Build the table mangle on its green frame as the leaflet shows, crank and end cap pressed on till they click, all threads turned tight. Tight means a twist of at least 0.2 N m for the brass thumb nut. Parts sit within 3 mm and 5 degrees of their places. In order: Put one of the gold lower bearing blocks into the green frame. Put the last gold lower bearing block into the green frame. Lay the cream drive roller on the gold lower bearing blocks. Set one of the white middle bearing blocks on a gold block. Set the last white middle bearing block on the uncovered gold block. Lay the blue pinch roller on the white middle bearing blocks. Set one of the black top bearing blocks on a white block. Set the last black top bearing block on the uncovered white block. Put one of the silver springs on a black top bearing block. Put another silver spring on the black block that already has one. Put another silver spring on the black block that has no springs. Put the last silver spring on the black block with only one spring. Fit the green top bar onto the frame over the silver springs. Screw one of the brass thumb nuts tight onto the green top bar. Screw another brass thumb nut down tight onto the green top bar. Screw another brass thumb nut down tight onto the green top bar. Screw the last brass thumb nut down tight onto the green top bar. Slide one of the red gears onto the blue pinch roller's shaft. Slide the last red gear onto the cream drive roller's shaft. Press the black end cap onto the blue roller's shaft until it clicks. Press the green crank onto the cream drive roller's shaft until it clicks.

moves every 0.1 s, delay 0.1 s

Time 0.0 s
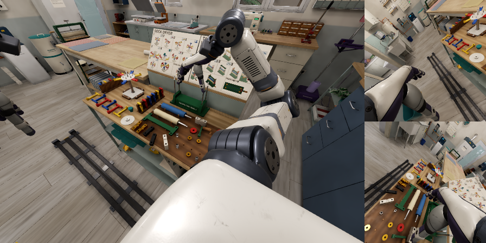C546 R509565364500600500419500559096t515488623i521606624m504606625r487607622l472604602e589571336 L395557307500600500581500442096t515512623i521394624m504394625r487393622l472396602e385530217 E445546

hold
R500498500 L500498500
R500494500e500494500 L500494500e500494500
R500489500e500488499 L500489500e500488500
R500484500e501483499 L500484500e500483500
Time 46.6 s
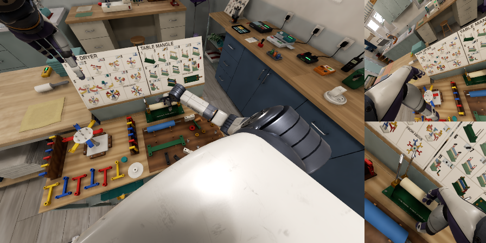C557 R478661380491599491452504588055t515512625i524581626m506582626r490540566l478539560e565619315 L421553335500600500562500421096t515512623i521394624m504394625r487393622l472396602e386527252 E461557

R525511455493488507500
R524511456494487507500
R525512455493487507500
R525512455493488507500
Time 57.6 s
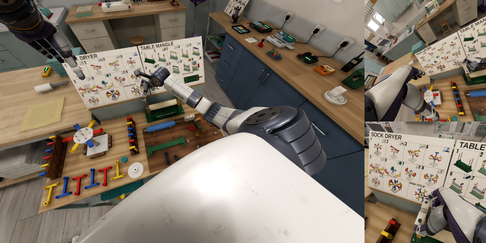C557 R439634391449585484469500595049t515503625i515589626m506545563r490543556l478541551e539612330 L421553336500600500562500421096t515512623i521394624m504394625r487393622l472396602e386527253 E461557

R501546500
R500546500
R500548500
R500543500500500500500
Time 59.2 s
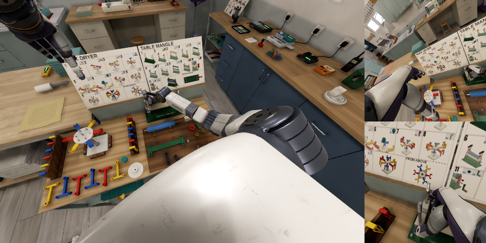C557 R440662390450585484469500595054t515500625i515593626m506545563r490543556l478541551e536617323 L421553335500600500562500421096t515512623i521394624m504394625r487393622l472396602e386527252 E461557

Rt500497500i500503500m500499504r500498502l500499501
Rt500497500i500503500m500500506r500499504l501498505
R502499500i500503500m500500506r501497505l501499504
R509491500m500500506r500499506l501499506
R518482501m500499505
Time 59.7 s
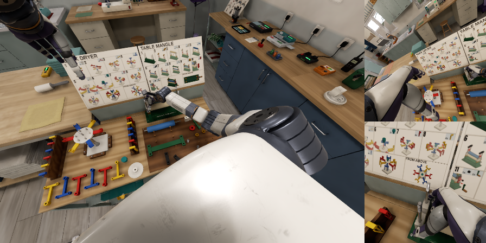C557 R440662390450585484469500595059t515496625i515597626m506544568r490541560l478540554e537617323 L421553335500600500562500421096t515512623i521394624m504394625r487393622l472396602e386527252 E461557

R529478500500504500500m500499504r500501503l500499504
R535482497500509500500i500501500r500500502l500500502
R534494493500514500500m500500501r500500502
R530504490500517500500m500500501
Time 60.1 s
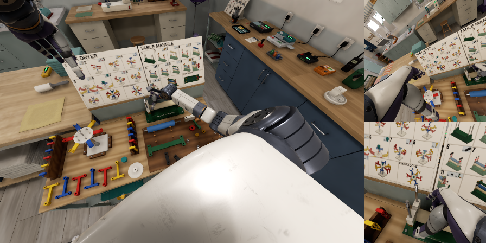C557 R450654390449585487475500597060t515496625i515598626m506543573r490541564l478539559e547618321 L421553335500600500562500421096t515512623i521394624m504394625r487393622l472396602e386527252 E461557

R527510489500519500500
R527511489500519500500
R527511489500519500500
R528511489500520500500
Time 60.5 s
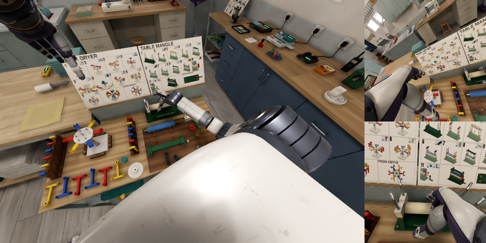C557 R465657386447585503505500600060t515496625i515599626m506543574r490540566l478539559e554627305 L421553335500600500562500421096t515512623i521394624m504394625r487393622l472396602e386527252 E461557

R527510489500520500500e501511468
R527510489500519500500
R526511490500519500500
R526512491499519500500
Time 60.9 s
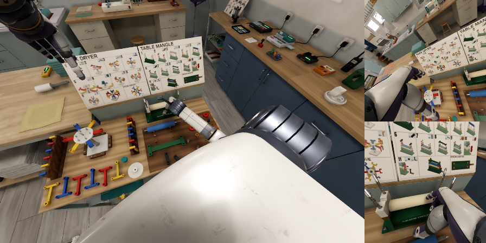C557 R476662382450585517533500595060t515496625i515599626m506543574r490540566l478539559e554631292 L421553336500600500562500421096t515512623i521394624m504394625r487393622l472396602e386527253 E461557

R527511492500519500500
R527511494500519499500e500503483
R527511495500519499500e504501492
R527511497500519500500e506499497
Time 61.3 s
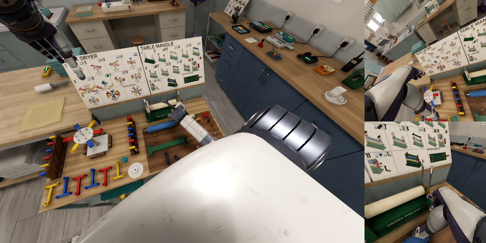C557 R488666379456585530557500582060t515496625i515599626m506543574r490540566l478539559e554633284 L421553336500600500562500421096t515512623i521394624m504394625r487393622l472396602e386527253 E461557

R527512499500520500500e504499499
R527511501500519500500e500500499
R527512501500519500500e501500502
R527512501500519499500e500500503
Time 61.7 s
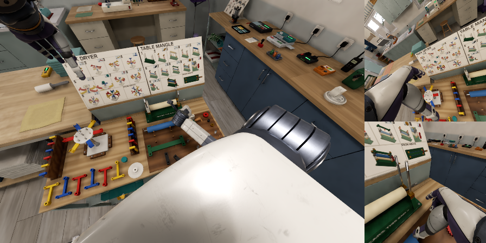C557 R500671379466585541578500563060t515496625i515599626m506543574r490540566l478539559e555633283 L421554335500600500562500421096t515512623i521394624m504394625r487393622l472396602e386527252 E461557

R527511502500519499500e495501501
R526510503499518500500e491502499
R520509501499515500500e494501501
R514507501500511500500e498499504
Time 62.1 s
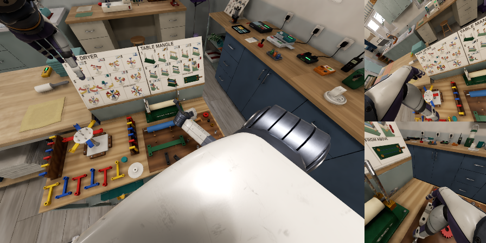C557 R512675380479585548592501540060t515496625i515599626m506543574r490540566l478539559e553633284 L421553335500600500562500421096t515512623i521394624m504394625r487393622l472396602e386527252 E461557

R507503501
R502501500500502500500
R500500500
R500500500
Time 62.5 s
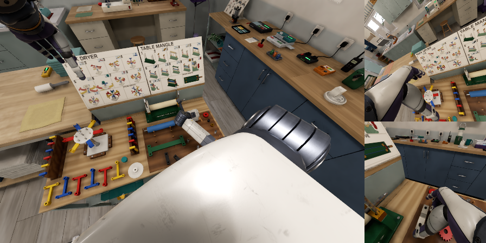C557 R514677380482585550594501533060t515496625i515599626m506543574r490540566l478539559e553633284 L421554335500600500562500421096t515512623i521394624m504394625r487393622l472396602e386527252 E461557

hold
hold
R500510500
R500519499
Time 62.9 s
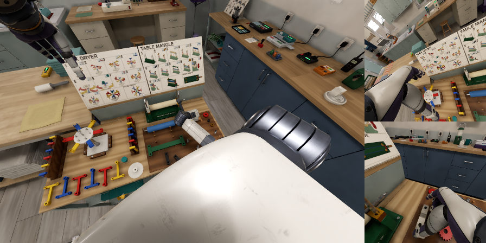C557 R515677380482585550594500533060t515496625i515599626m506543574r490540566l478539559e553633284 L421554335500600500562500421096t515512623i521394624m504394625r487393622l472396602e386527252 E461557

R500521499
R500518500
R500512500
hold
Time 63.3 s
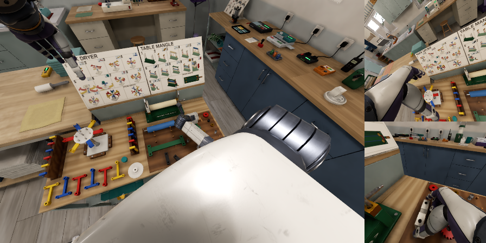C557 R515686380482585550594500533060t515496625i515599626m506543574r490540566l478539559e551633284 L421554335500600500562500421096t515512623i521394624m504394625r487393622l472396602e386527252 E461557

hold
hold
Rt501504500i500497500
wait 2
Rt500504499i500498499
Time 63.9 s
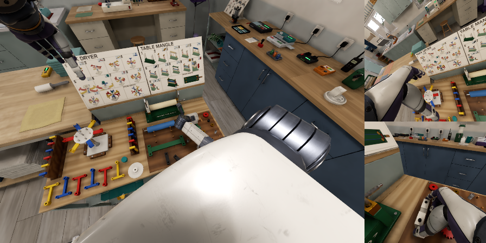C557 R515686380482585550594500533056t515499625i515596626m506543574r490540566l478539559e551633284 L421554335500600500562500421096t515512623i521394624m504394625r487393622l472396602e386527252 E461557

Rt500504500i500497500
Rt500504500
Rt500506500i500496500
hold
Rt500501500i500501500
Rt500505501i500495501m500500499r500500499
Rt500511500i500488501m500500497r500500497l501500497
Rt500514500i500485501
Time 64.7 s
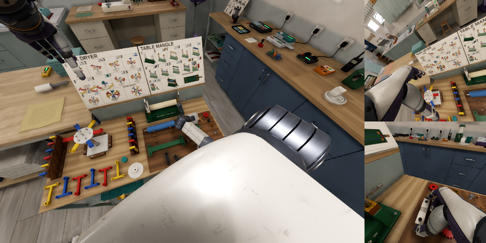C557 R515686380482585550594500533048t515505625i515593626m506543574r490540565l478539559e551633284 L421554335500600500562500421096t515512623i521394624m504394625r487393622l472396602e386527252 E461557

R500493500m500500497r500500497
R500479502500498500500t501514499i501485500m500500497r500500497l501501498e507499502
R499469505500494500500m500500497l501501498e514497505
R497467510500487500500m500500497r500500497l500500498e521495509
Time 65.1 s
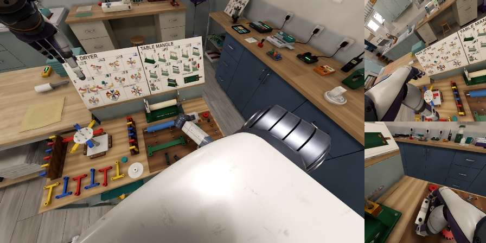C557 R515680380481585550594500535047t515506624i515591626m506543570r490540561l479540556e554632285 L421554335500600500562500421096t515512623i521394624m504394625r487393622l472396602e386527252 E461557

R496469513500482500500m500500497r500500497l500500498
R497470515500480500500
R496471516500480500500t500515500m500500497r500501497l500501498
R496471516500480500500
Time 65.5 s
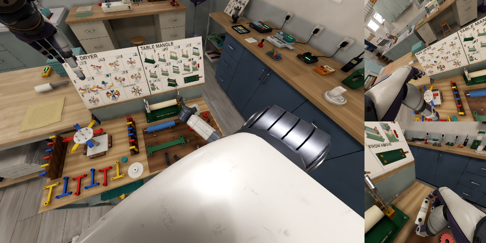C557 R513667386470585543582500557047t515505624i515591626m506544566r490540559l479540553e564629290 L421553335500600500562500421096t515512623i521394624m504394625r487393622l472396602e386527252 E461557

R496471516500480500500e528484522
R496471516500480500500t501515500i501487501m500501498r500501499l500501499e528481524
R496471516500480500500e526480524
R496471516500480501500e525478524
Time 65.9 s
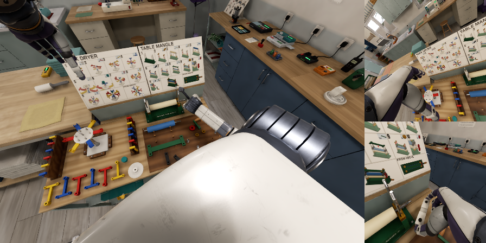C557 R510655392459585532562500579047t515506624i515591626m506544564r490541557l478541552e575622300 L421553335500600500562500421096t515512623i521394624m504394625r487393622l472396602e386527252 E461557

R496470516500480501500i500485501m500501499r499501499e524475526
R495470516500480500500e522473527
R495471516500480500500e520471527
R496472516500481500500e518469527
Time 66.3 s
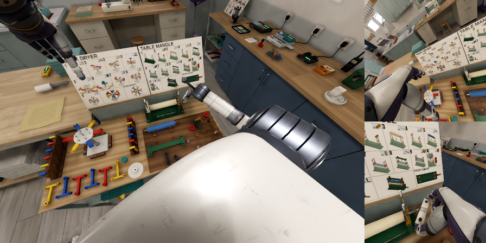C557 R508644397452585521540500592047t515506625i515592626m506545563r490542556l478542551e583614308 L421553335500600500562500421096t515512623i521394624m504394625r487393622l472396602e386527252 E461557

R495472516500481501500e515468526
R494474515500480501500
R491478513500480500500
R487483511500480500500
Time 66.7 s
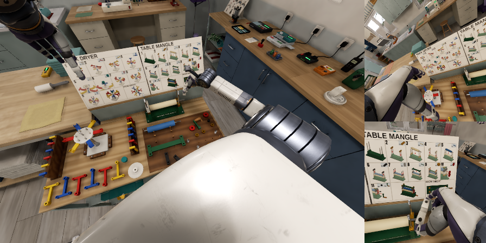C557 R505632404447585504508500600048t515506625i515592626m506545563r490542556l478542551e589598322 L421553335500600500562500421096t515512623i521394624m504394625r487393622l472396602e386527252 E461557

R483489509500480500500
R478496506500481500500
R478501503500483501500
R481503501500486501500
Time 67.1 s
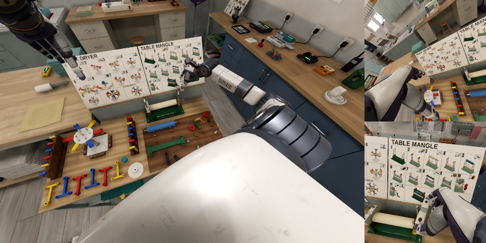C557 R499628407448585491483500599048t515506625i515592626m506545563r490542556l478542551e586594328 L421554335500600500562500421096t515512623i521394624m504394625r487393622l472396602e386527252 E461557

R488503501500491500500
R494502500
hold
hold
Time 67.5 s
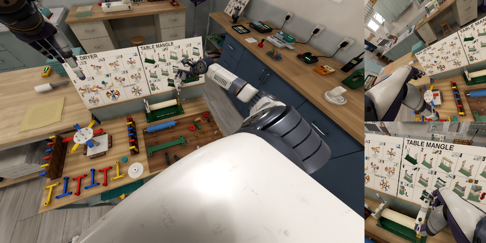C557 R493629407450585484469500595048t515506625i515592626m506545563r490542556l478542551e581595331 L421554335500600500562500421096t515512623i521394624m504394625r487393622l472396602e386527252 E461557

hold
R500503499
R500506498
R500508499
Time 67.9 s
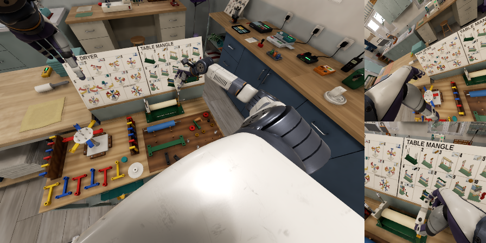C557 R493629407449585484470500595048t515506625i515592626m506545563r490542556l478542551e581595331 L421554335500600500562500421096t515512623i521394624m504394625r487393622l472396602e386527252 E461557

R500507500
R500505500
hold
hold
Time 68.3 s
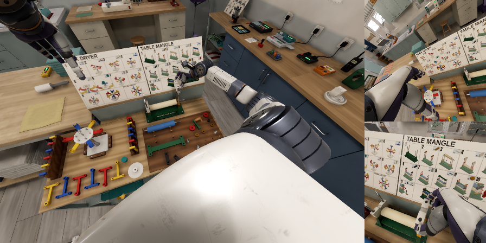C557 R493632407449585484470500595048t515506625i515592626m506545563r490542556l478542551e581596330 L421554335500600500562500421096t515512623i521394624m504394625r487393622l472396602e386527252 E461557

hold
R500517499
R500535499
R500546500
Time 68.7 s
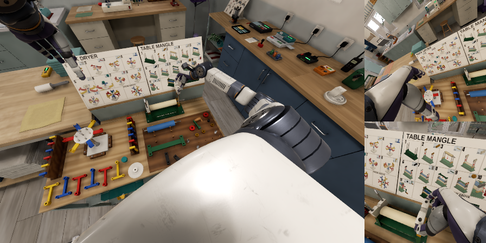C557 R493640407450585484469500595048t515506625i515592626m506545563r490542556l478542551e580599329 L421553336500600500562500421096t515512623i521394624m504394625r487393622l472396602e386527253 E461557

R500545501
R500546500
R500545500
R500530500
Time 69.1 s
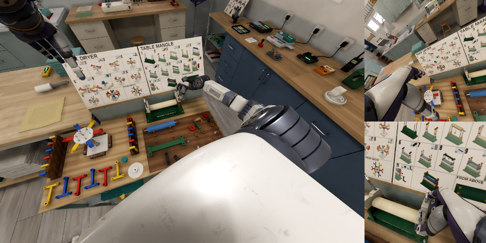C557 R493657407449585483469500595048t515506625i515592626m506545563r490542556l478542551e576604327 L421554335500600500562500421096t515512623i521394624m504394625r487393622l472396602e386527252 E461557

R500512500
R500503500
hold
hold
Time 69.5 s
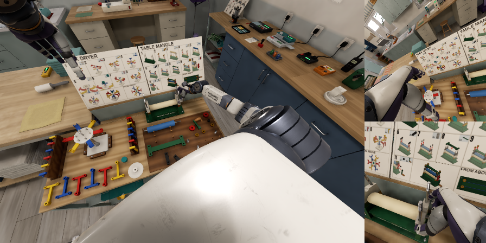C557 R493662407449585484470500595048t515506625i515592626m506545563r490542556l478542551e573607326 L421554336500600500562500421096t515512623i521394624m504394625r487393622l472396602e386527252 E461557

hold
Rt500511500i501489500
Rt500504500i500496500
Rt500499500i500501500
Rt500497500i500503501
Rt500495500i500505500
Rt500490500i500506500m500499505r500500503l501498502
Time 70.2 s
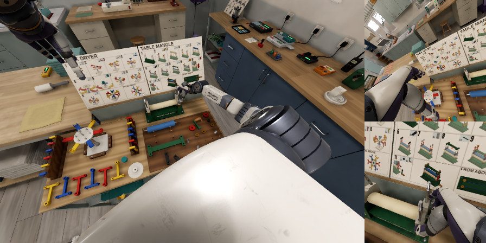C557 R493662407449585484470500595053t515503625i515596626m506545563r490542556l478542551e573607326 L421554335500600500562500421096t515512623i521394624m504394625r487393622l472396602e386527253 E461557

Rt500492500i500503499m500498507r500499504l501497503
Ri500501500m500499508r500498507l501498506
R502498500i500499500m500500506r500500504
R509490501m500500505r500500504l500500503
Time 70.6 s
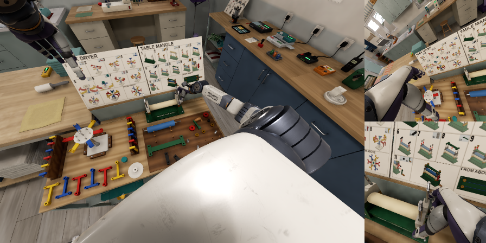C557 R493662407449585484470500595061t515495625i515599626m506544570r490541561l479539556e573607326 L421554335500600500562500421096t515512623i521394624m504394625r487393622l472396602e386527252 E461557

R518480501r500500502l500500502
R521468495501500499500r500500502l500500502
R520460487501500497500r500500502
R511456477502500494500
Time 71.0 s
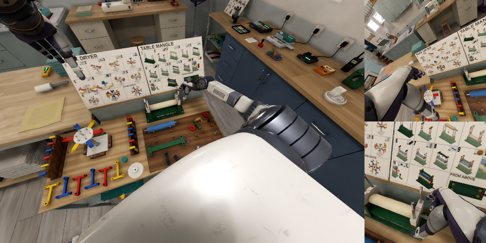C557 R500652405451586485470499595061t515495624i515598626m506543574r490541564l478539559e580602325 L421554335500600500562500421096t515512623i521394624m504394625r487393622l472396602e386527252 E461557

R502456468502500492500r500499501
R495458462502499491500r500499501
R490465459503499490500
R480486459503499489500
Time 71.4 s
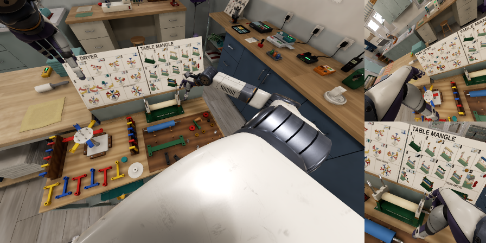C557 R501635392461591488470500595061t515495624i515598626m506543574r490540566l478539559e593592324 L421553336500600500561500421096t515512623i521394624m504394625r487393622l472396602e386527253 E461557

R471508461503500488500
R466526470503500489500
R465537478503500491500
R466543481503500491500
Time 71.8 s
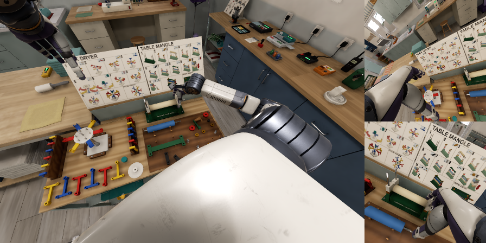C557 R488642377477597493470500595061t515495624i515598626m506543574r490540566l478539559e583602323 L421553335500600500562500421096t515512623i521394624m504394625r487393622l472396602e386527253 E461557

R467543481503500492500
R467543481503499492500
R467543481503499492500
R467543481503500492500e459522491
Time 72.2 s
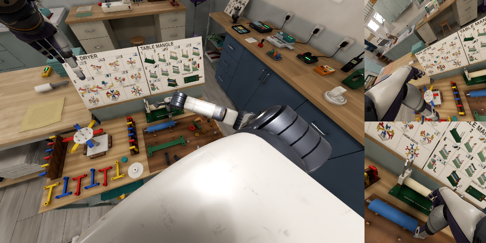C557 R474660369489599497469500595061t515495624i515598626m506543574r490540566l478539559e566615320 L421553336500600500562500421096t515512623i521394624m504394625r487393622l472396602e386527253 E461557

R468542482503500492500
R475533487502500493500
R482524490502500495500
R490512494
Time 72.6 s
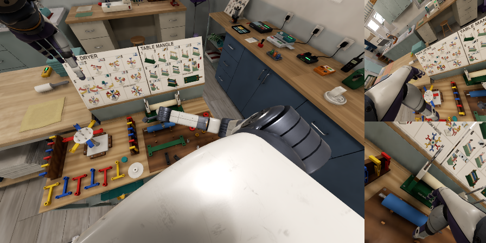C557 R465674364499600499469500595061t515495624i515598626m506543574r490540566l478539559e555620317 L421554335500600500562500421096t515512623i521394624m504394625r487393622l472396602e386527252 E461557

R497504497
hold
hold
hold
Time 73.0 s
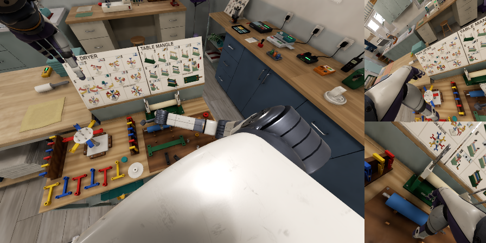C557 R463676363500600500469500595061t515495624i515598626m506543574r490540566l478539559e551622316 L421553336500600500562500421096t515512623i521394624m504394625r487393622l472396602e386527253 E461557

Ri501502500m500500505
Rt500497500i504504500m499505523
Rt500495499i507506499m498528544
Rt500494499i507506499m498552544
Rt500496499i505504499m498552528
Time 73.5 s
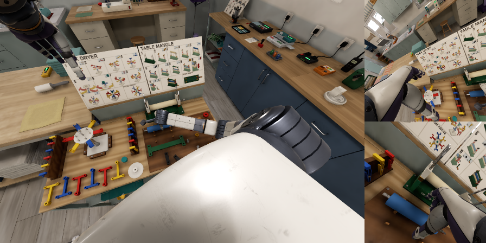C557 R463676363500600500469500595073t515491624i520603625m504556608r490540566l478539559e551622316 L421554335500600500562500421096t515512623i521394624m504394625r487393622l472396602e386527253 E461557

Rm503536507
Rm502519501
Rm502509500
R500501500t500505501i500494501m501492500
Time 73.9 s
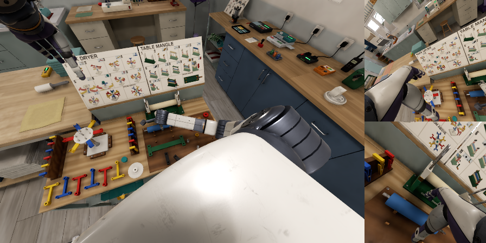C557 R463676363500600500469500595096t515488623i524606624m506604625r490540566l478539559e551622316 L421554335500600500562500421096t515512623i521394624m504394625r487393622l472396602e386527252 E461557

R500507501t500511501i500488501
R500514501t500515501i500487501m500489500
R500518501500501500500t500513500i500489500m500488500
R500518501t500512500i500489500m500488500
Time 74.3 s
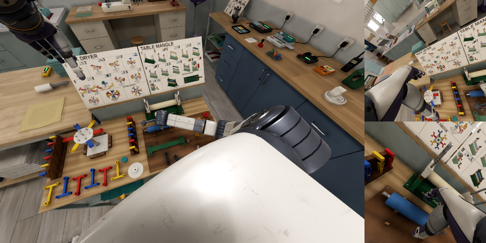C557 R463680363500600500469500595078t515501625i523593626m506594625r490540566l478539559e550623314 L421554335500600500562500421096t515512623i521394624m504394625r487393622l472396602e386527252 E461557

R500518500t500502500i500495500m500493500
R500517500t500507500m500499500r500500499
R500515500i500497500m500497500r501500500
R501512500t500504500r500500501
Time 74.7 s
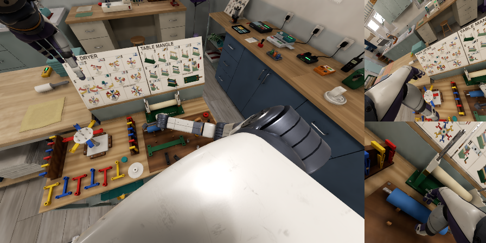C557 R463686363500600500470500595063t515507624i523586626m506585625r490540566l478539559e549624313 L421554335500600500562500421096t515512623i521394624m504394625r487393622l472396602e386527252 E461557

R500507500t500502500i500496500r500500501
R500503500t500503500i500499500
Rt500509499i500497499m500496499r500500498l501500499
Rt500502500i500499500m500498500r500500499l501500500
